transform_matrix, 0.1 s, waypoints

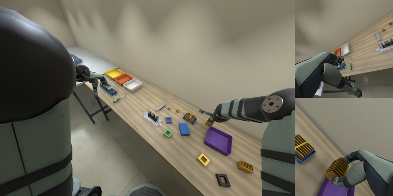R 586 -321 119, 0 0 -100, 82 -58 0, 45, tips 12 10 105, 20 68 105, 5 68 105, -9 36 48. L 461 321 379, 0 0 -100, -100 0 0, 81, tips 13 10 103, 18 -89 104, 3 -89 105, -11 -90 102. Base. Camera 135 17 684, 71 15 -69, 21 -98 0
right matrix: 0.579 0.815 -0.003 0.586 0.815 -0.579 0.002 -0.321 -0.001 -0.004 -1.000 0.119; gripper: 0.045; thumb: 0.012 0.010 0.105; index: 0.020 0.068 0.105; middle: 0.005 0.068 0.105; ring: -0.009 0.036 0.048
left matrix: 0.000 -1.000 -0.002 0.461 -1.000 0.000 0.000 0.321 0.000 0.002 -1.000 0.379; gripper: 0.081; thumb: 0.013 0.010 0.103; index: 0.018 -0.089 0.104; middle: 0.003 -0.089 0.105; ring: -0.011 -0.090 0.102
base: 0.000 0.000 0.000

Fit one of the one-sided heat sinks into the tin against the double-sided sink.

right matrix: 0.590 0.807 0.003 0.610 0.807 -0.590 0.004 -0.298 0.005 0.000 -1.000 0.120; gripper: 0.031; thumb: 0.015 0.040 0.097; index: 0.019 0.052 0.102; middle: 0.004 0.054 0.101; ring: -0.009 0.036 0.047
left matrix: 0.000 -1.000 -0.001 0.461 -1.000 0.000 0.000 0.320 0.000 0.001 -1.000 0.379
